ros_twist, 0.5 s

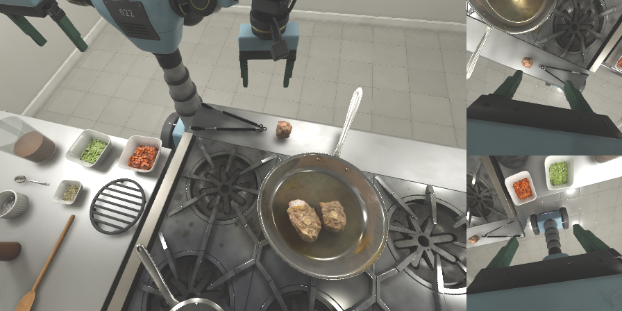R 357 4 369, 0 0 -100, 0 -100 0, 110. L 301 481 283, 7 3 -100, 18 -98 -1, 84. Camera 675 539 666, -40 -19 -90, -27 96 -8

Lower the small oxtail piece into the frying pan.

right_twist: {linear: {x: 0.000, y: 0.000, z: 0.000}, angular: {x: 0.00, y: 0.00, z: 0.00}}
right_gripper: {position: 0.110}
left_twist: {linear: {x: -0.078, y: 0.080, z: -0.188}, angular: {x: 0.05, y: -0.18, z: 0.42}}
left_gripper: {position: 0.084}
